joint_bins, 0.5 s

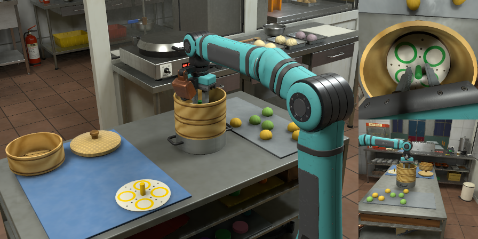R joints 8 1 91 0 87 -110, 664 -87 148, 0 0 -100, -98 -20 0, 34. Base. Camera -434 774 736, 75 -52 -42, -59 -81 -4

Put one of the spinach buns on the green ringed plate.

133 129 97 128 159 138 136 128 128 128
